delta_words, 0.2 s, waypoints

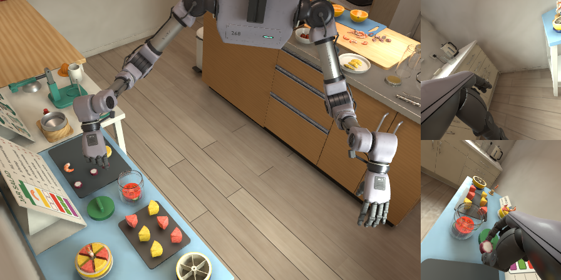R -349 1012 865, -1 100 0, 32 0 -95, 12, tips 15 28 124, 22 64 125, 5 44 65, -12 41 57, -27 39 53. L 532 969 670, 0 100 0, 15 0 99, 96, tips 15 12 123, 26 -105 124, 5 -106 125, -16 -106 122, -40 -102 103. Base. Camera 1144, 3 71 70, 100 -4 0

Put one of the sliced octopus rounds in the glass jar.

R right 34 up 13 near 11 ccw 11 close 12t502511498i499489497m500500499r500500500l500499501 L right 0 B500501500
